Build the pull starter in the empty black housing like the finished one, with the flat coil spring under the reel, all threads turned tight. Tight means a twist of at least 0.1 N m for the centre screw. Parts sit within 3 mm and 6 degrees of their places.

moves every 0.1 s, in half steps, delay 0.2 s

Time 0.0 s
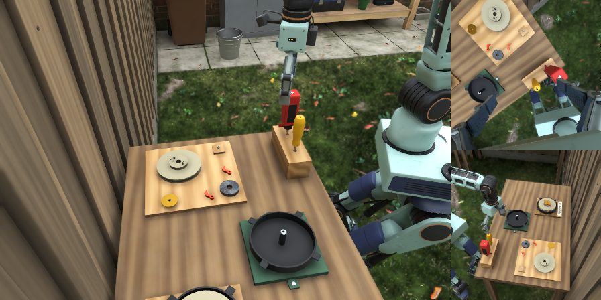C541 R540611442500600500526500597138e627537449

hold
B502501505
B507505517
B513510533
B518514547
B523518558
B525520565
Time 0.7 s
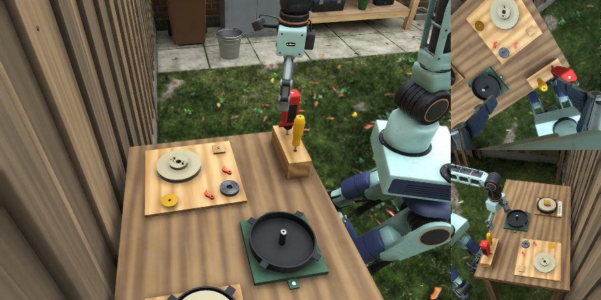C541 R535611430500600500517500599138e622537445

B526521569
B525520567
B524519561
B519515549
B514511537
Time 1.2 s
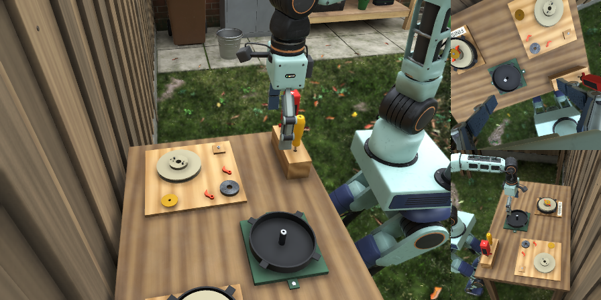C541 R527611394500600500492500600138e608537430

B508506522
hold
hold
hold
hold
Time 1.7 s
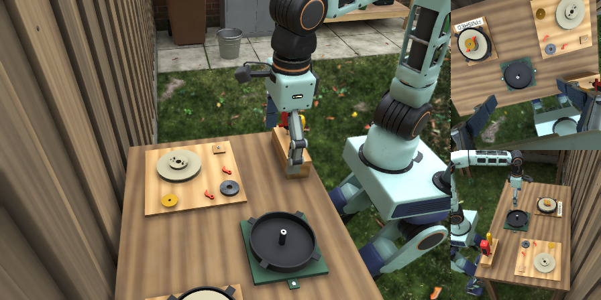C541 R527611383500600500484500599138e604537425

hold
R492514510500500500496
R484530522500500500486
R473550537
R463562547500500500488
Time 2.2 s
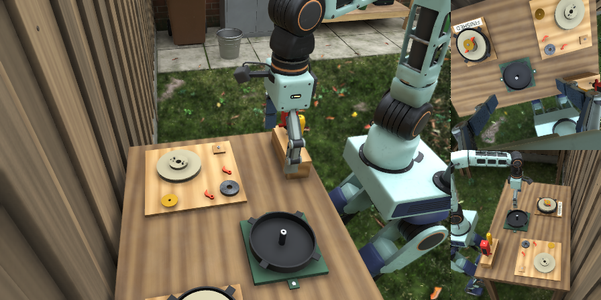C541 R525616387500600500484500599124e604537425

R459570553
R459574557500500500484
R461574555
R459574555500500502485
R459574555
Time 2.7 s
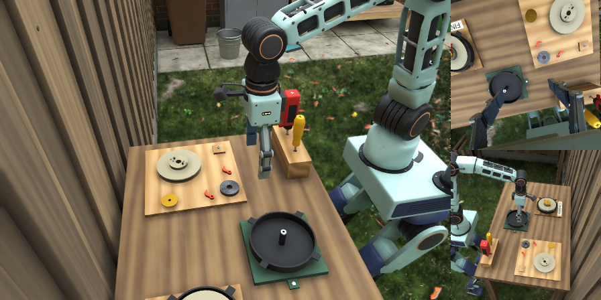C541 R515634400501600500484500599103e596539423

R459572555500500502486
R459576555
R461578551500500502491
R469578541
R479576530
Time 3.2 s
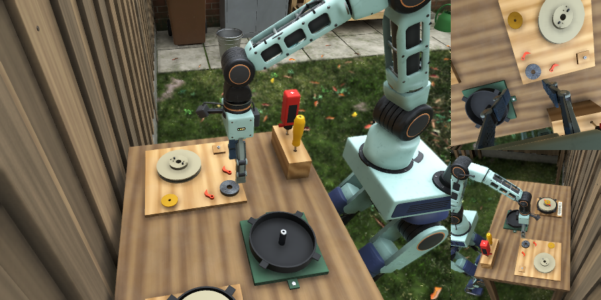C541 R504655415500600499484501599079e581544421

R488558514
R496536504
R500516500
hold
R500500500
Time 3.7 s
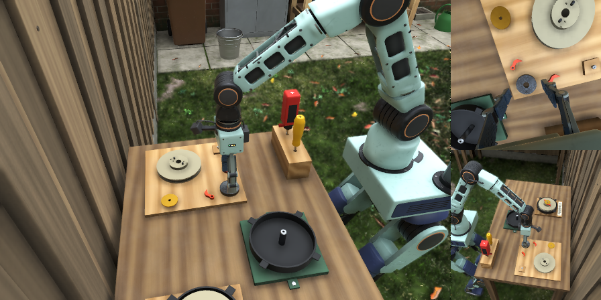C541 R501669419500600500484500599079e573548420

hold
hold
R500518500
R502534502
R502538502500500498500
R500530500
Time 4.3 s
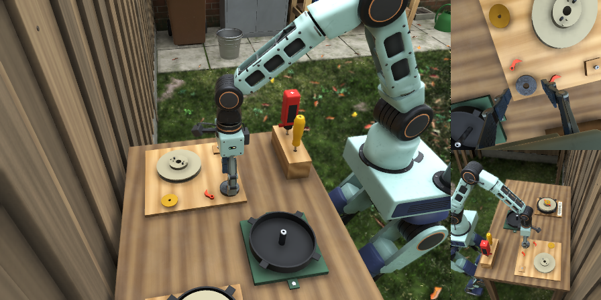C541 R501673420500600500484500599079e571549419

R500518500
hold
hold
R500500500500500500466
hold
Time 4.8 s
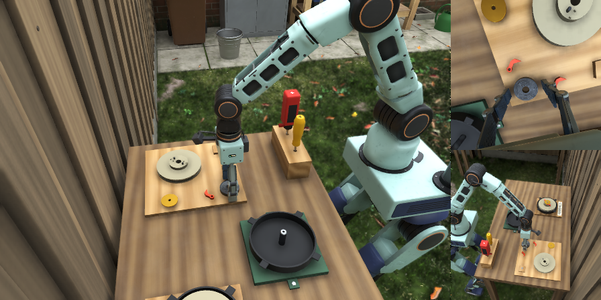C541 R501677420500600500484500599079e568551419

hold
hold
hold
hold
hold
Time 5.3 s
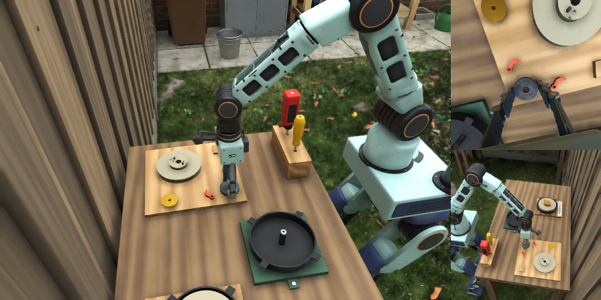C541 R501677420500600500484500599057e568551419

hold
R500480500
R500458498
R504432494500498500500
R512420484500496500500
R527428459500490500500
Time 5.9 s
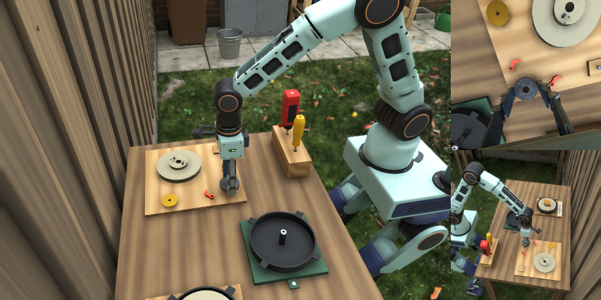C541 R501668419500600500483500599057e573548420

R545450435500484500500
R554476421500480500500
R556492417500478498500
R556498415500478498500
R556496415500480498500
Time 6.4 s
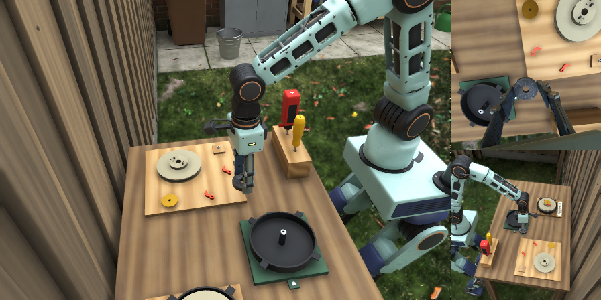C541 R513657402500600500469500595057e587542419

R558496417500480500500
R558498415500478500500
R554504419500480498500
R547510431498482498500
R531520453498488500500
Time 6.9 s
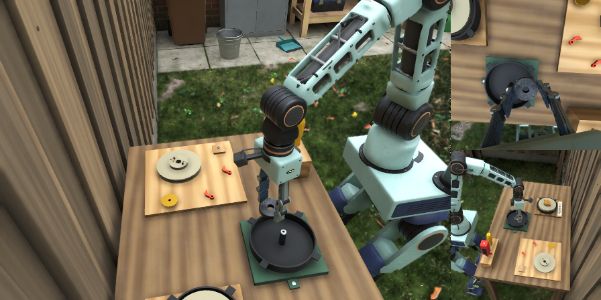C541 R528656378500600501451499587057e593541416

R514522478498494500500
R504516492
hold
hold
hold
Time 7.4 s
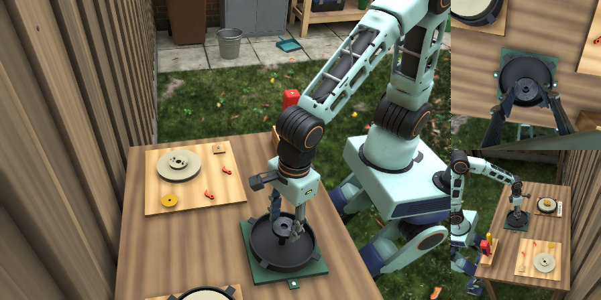C541 R533661372500600500445500584057e592541413

hold
R502506500
R502514500
R500514500
R498508500
R498504500
hold
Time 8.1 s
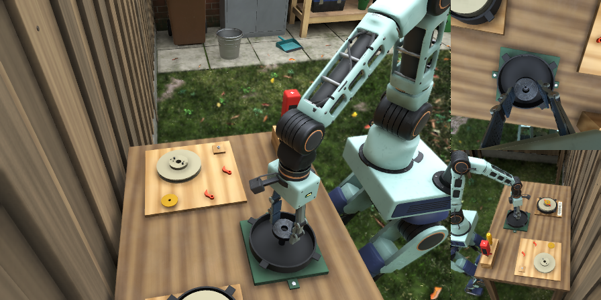C541 R533663372500600500445500584057e591542413

R500500498
hold
R502500498
R504500502
hold
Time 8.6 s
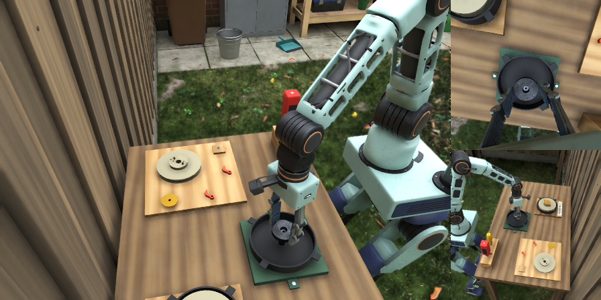C541 R533663371500600500445500584057e591542412

R500500504
R498500502
R498500500
hold
R500502500
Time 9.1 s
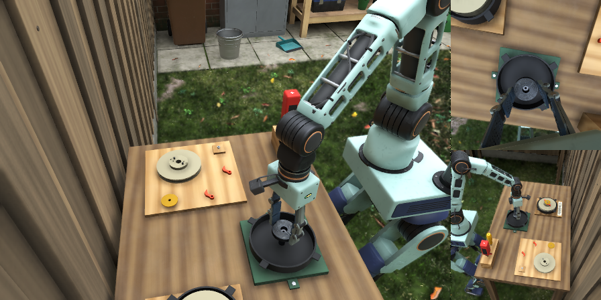C541 R533664372500600500445500584057e591542413

hold
hold
hold
R502514500
R502528500
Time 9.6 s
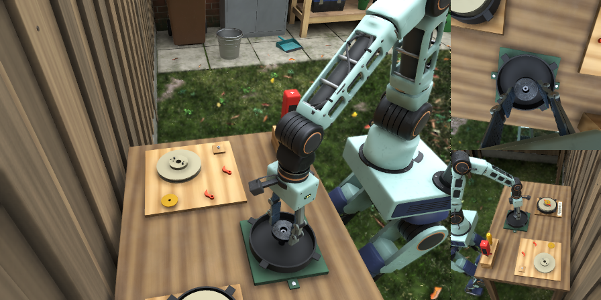C541 R533664372500600500445500584057e591542412

R500538500
R500540500
R500532500e488510480
R500522500
hold
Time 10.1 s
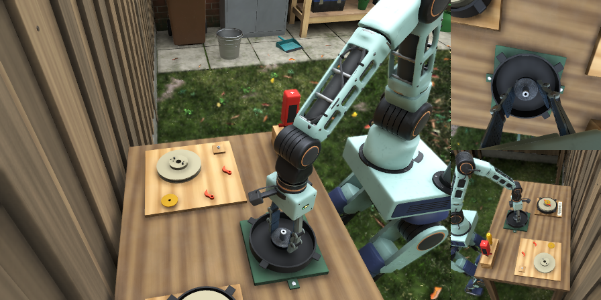C541 R533673372500600500445500584057e586544408

R500502500
R500500500
hold
R500500500500500500513
hold
hold
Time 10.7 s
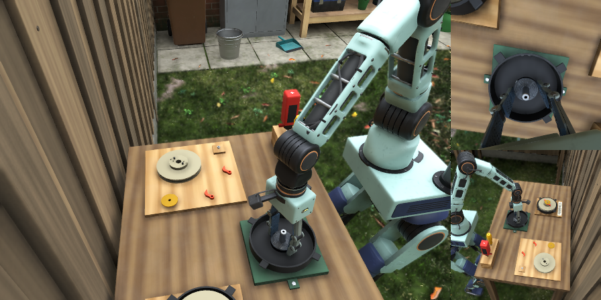C541 R533675372500600500445500584057e586545408

hold
hold
hold
R500480500
R498456502
R486434512500498500500
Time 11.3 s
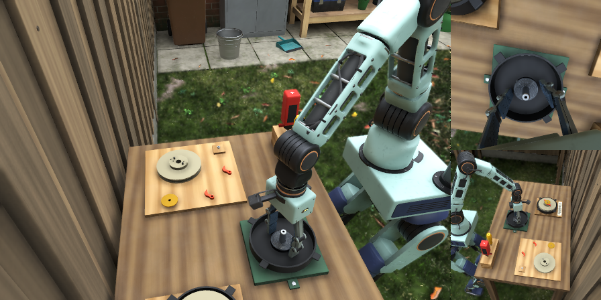C541 R533673372500600500445500584070e587544408

R471426527500494500500
R451448549500488500500
R431480569500486500503
R422498578500486500500
R424500578500484500500
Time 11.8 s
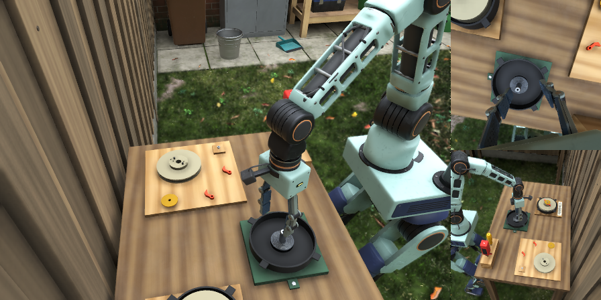C541 R525659380500600500440500580070e589542415

R424500578500482500500
R422500578502484500500
R422500578502484500500
R423500576500484502500
R424500578500484502503
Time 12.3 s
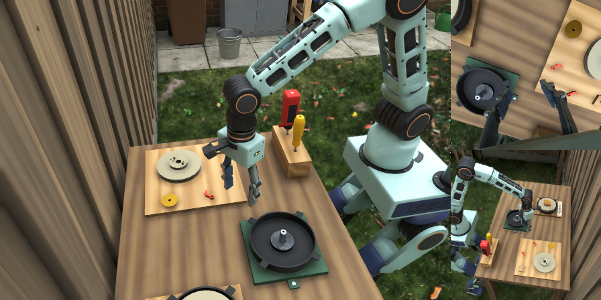C541 R503659402501600500429501570073e576546419

R424500578500484502500
R422500578500484502500
R423500576500484502500
R422498578500484502500
R423500576500486502500
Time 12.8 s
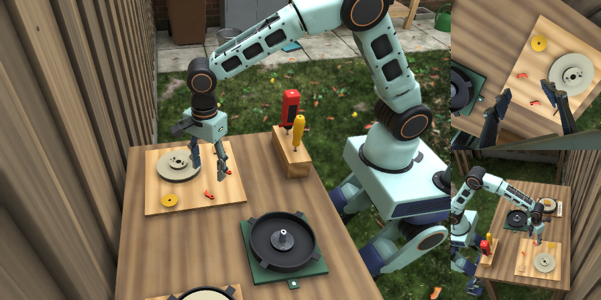C541 R480659425501600499417501556076e561555426

R427506573502486502500
R435514563502486502500
R455522543500490502500
R476526522500496502500
R492516508
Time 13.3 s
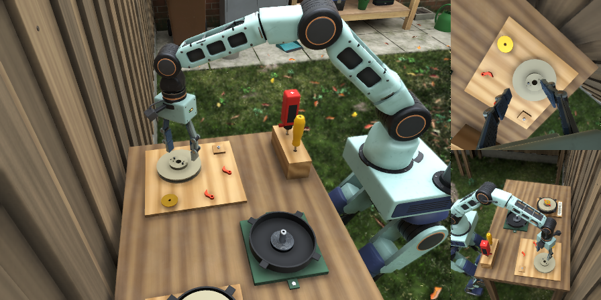C541 R463661443501600499411501546076e547568434

R498504502
hold
hold
hold
R500512498
